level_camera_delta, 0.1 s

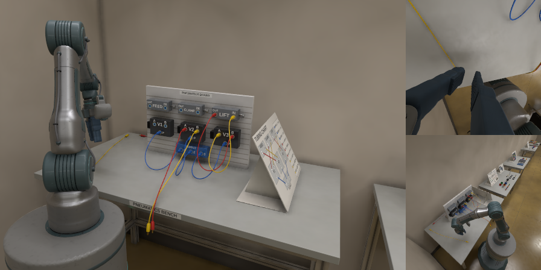R -451 440 1244, 15 96 -22, 68 -26 -69, 20. Base. Camera 593, 1 31 95, 100 -3 0

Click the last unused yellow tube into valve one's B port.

R474517492500473498500 B500500500
